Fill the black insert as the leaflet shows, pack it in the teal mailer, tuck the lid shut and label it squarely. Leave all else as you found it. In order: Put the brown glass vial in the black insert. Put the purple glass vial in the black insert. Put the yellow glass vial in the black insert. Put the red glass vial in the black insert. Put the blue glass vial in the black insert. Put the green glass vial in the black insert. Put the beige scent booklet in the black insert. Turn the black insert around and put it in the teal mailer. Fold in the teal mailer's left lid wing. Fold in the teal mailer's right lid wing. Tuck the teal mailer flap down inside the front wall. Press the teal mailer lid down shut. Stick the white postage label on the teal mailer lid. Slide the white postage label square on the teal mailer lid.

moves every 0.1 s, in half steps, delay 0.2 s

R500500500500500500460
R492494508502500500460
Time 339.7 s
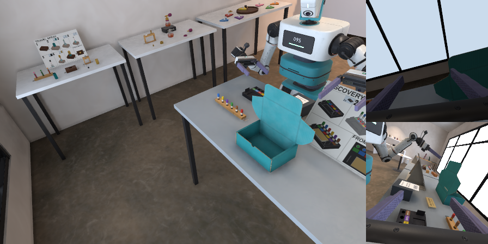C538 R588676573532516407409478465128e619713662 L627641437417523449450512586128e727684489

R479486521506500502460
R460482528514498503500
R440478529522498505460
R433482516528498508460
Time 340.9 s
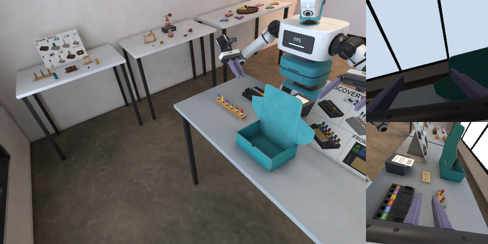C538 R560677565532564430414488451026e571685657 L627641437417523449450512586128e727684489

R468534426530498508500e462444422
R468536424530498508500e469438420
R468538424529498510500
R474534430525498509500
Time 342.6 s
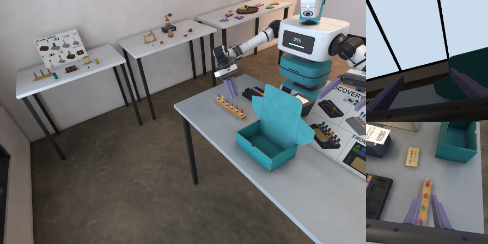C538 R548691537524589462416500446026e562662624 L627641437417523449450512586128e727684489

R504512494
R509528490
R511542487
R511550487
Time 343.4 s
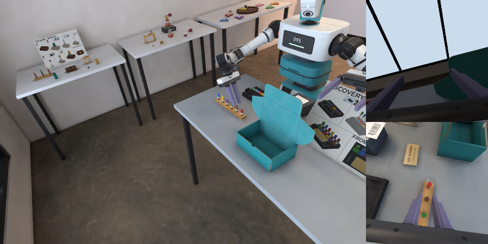C538 R551703534524589462416500446026e564668624 L627641437417523449450512586128e727684489

R500512500
hold
hold
hold
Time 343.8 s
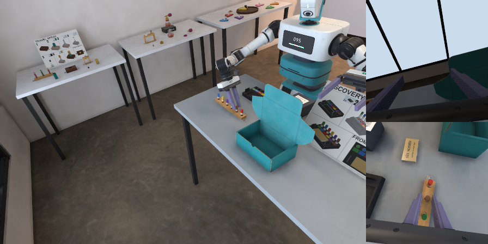C538 R551707534524589462416500446026e565670625 L627641437417523449450512586128e727684489

hold
hold
R500498502
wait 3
R500500498500500498474
hold
R500500500
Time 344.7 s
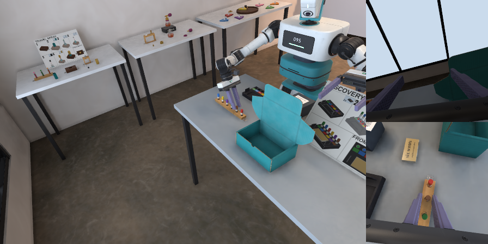C538 R551707535524589462416500446026e565670625 L627641437417523449450512586128e727684489

hold
hold
hold
R500492500
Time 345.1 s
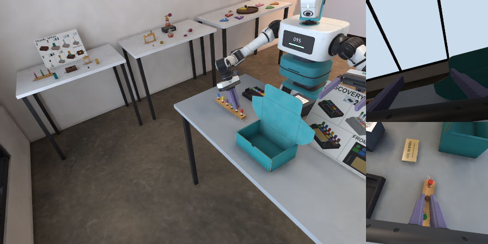C538 R551707534525589462416500446013e565670625 L627641437417523449450512586128e727684489

R500478500
R502460500
R502442502
R518436509500498500500e494482498
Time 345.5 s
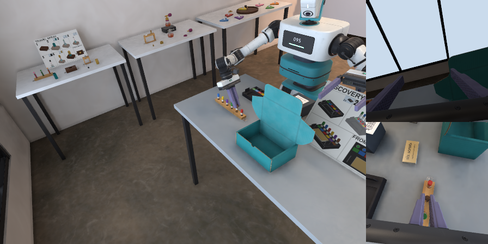C538 R551703534525589462416500446013e564668624 L627641437417523449450512586128e727684489

R541440520e497498510
R562452532e492502532
R578466539e487498545
R588478541500498498500e485492551
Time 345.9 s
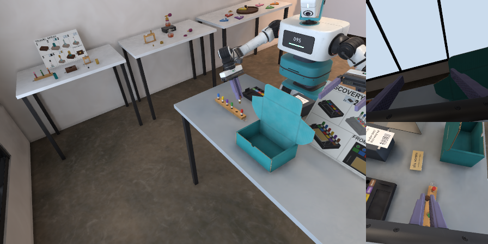C538 R559690539524589462416499446013e562666627 L627641437417523449450512586128e727684489

R592484543e491498544
R594490543500496498500
R594498541
R594506539502496496500
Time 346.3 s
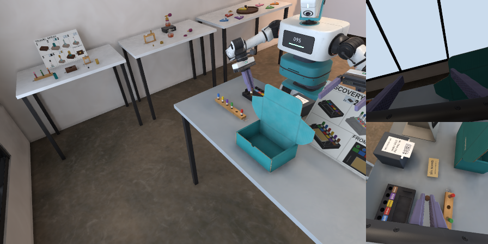C538 R576686547524589461416499445013e561665635 L627641437417523449450512586128e727684489

R594512537502494496500
R592520535502494498500
R584528531
R565538524500496498500
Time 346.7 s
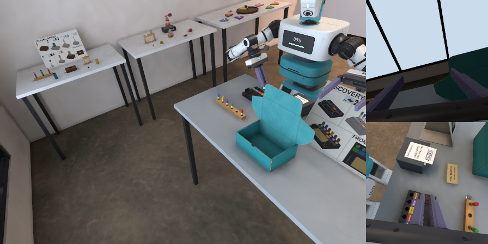C538 R599688556526589463418499442013e562670640 L627641437417523449450512586128e727684489

R535546514
R514546505
R504536502
R502522500
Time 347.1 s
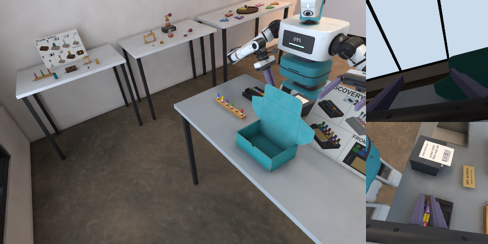C538 R608696560527589463419500441013e564675643 L627641437417523449450512586128e727684489

hold
hold
hold
R498502500
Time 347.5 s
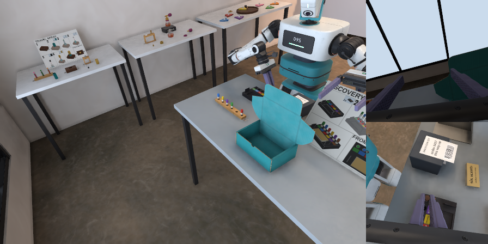C538 R608700560527589463419500441013e566678645 L627641437417523449450512586128e727684489

R498506500
R498510500
R498512500
R498512500
R500510502
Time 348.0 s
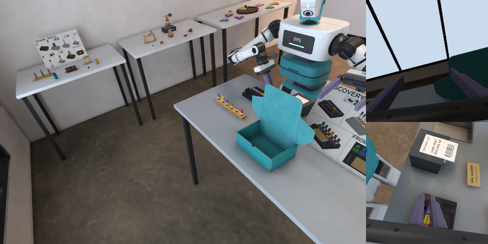C538 R608702560527589463420500441013e566678646 L627641437417523449450512586128e727684489

R500512502
R500512500
R500512500
R500512500
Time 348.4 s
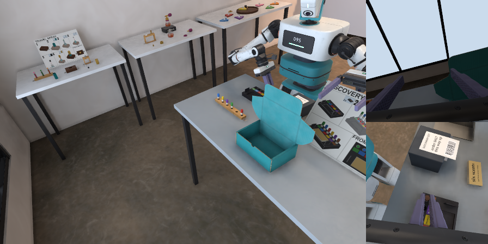C538 R608705560527589463419500441013e567680647 L627641437417523449450512586128e727684489

R500510500
R500510500
hold
hold
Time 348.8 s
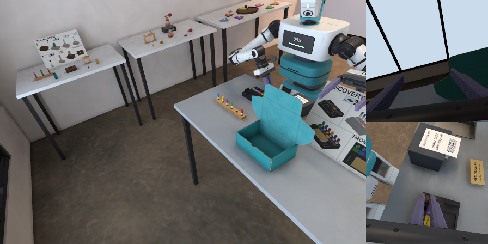C538 R608707560527589463419500441013e568681648 L627641437417523449450512586128e727684489

R500500500500500500513
hold
hold
hold
hold
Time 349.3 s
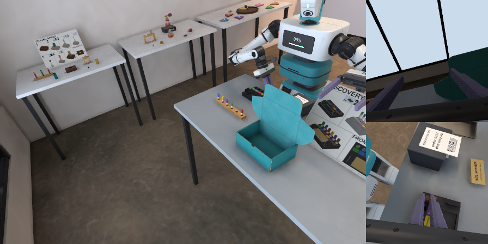C538 R608707560527589463419500441026e568681648 L627641437417523449450512586128e727684489

R498492502
R496478504e496496494
R487462509
R477448513
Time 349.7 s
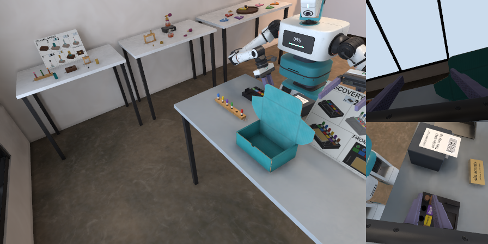C538 R607705560527589463419500441026e567680648 L627641437417523449450512586128e727684489

R451454511500504500500
R422476505502506500500
R404490500502508500500
R396494498500508500500
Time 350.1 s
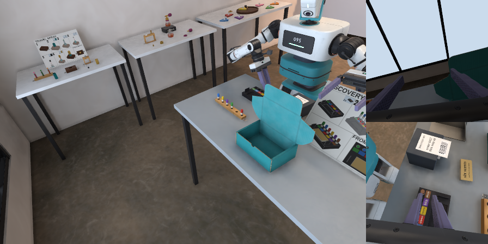C538 R597696563526589463418500443026e564675650 L627641437417523449450512586128e727684489

R396494496500508502500
R396496494500506502500
R397496488500506502500
R397498482500506502500
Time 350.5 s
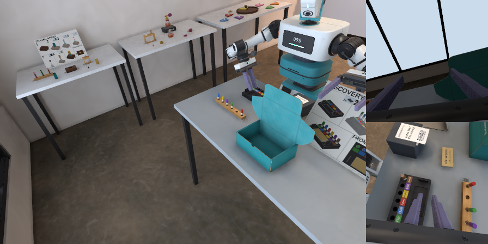C538 R577695562524589462415501447026e563671653 L627641437417523449450512586128e727684489

R399498478500504502500
R399500474500504502500
R407508475
R423522478
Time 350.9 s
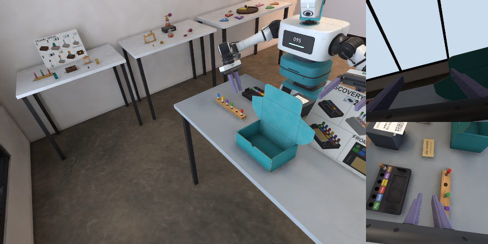C538 R554694558524589461414501449026e560667650 L627641437417523449450512586128e727684489

R449538485
R476550493
R496550498500502502500
R500538498
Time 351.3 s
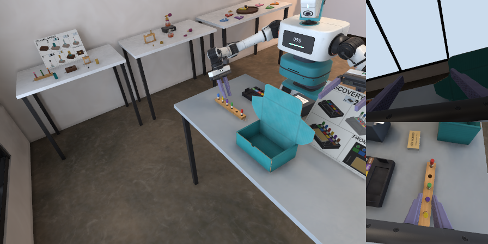C538 R539700554523589461413501450026e559663642 L627641437417523449450512586128e727684489

R500522500
R500508500
hold
hold
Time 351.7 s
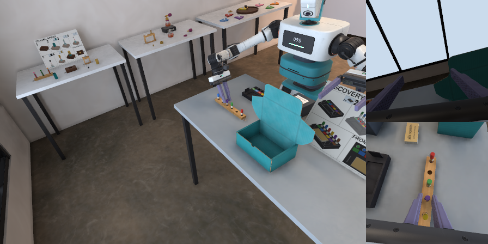C538 R539707554522589461413500451026e560667643 L627641437417523449450512586128e727684489

R500500500500500500474
hold
hold
hold
hold
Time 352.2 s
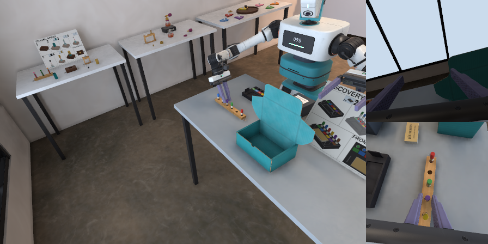C538 R539707554522589461413500451013e560667643 L627641437417523449450512586128e727684489

hold
R500496500
R500484500e499498490
R502466500
R504448500
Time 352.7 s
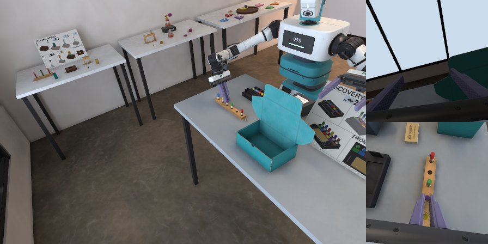C538 R539707554522589461413500451013e560667643 L627641437417523449450512586128e727684489

R512436503
R538438506502498500500
R563446512502496500500
R585460515500494498500
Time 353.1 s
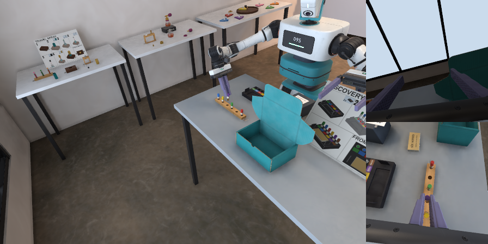C538 R542695554522589461413500451013e559663642 L627641437417523449450512586128e727684489

R597472518500494498500
R603480520500494498500
R603486518500494498500e500500526
R605496518500494498500e501500522
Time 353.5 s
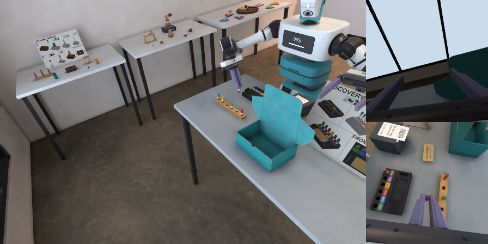C538 R564686558522590462415499447013e559664648 L627641437417523449450512586128e727684489

R605504518500492498500e503508512
R605512520500492496500
R601518518500494496500
R597526518500494498500
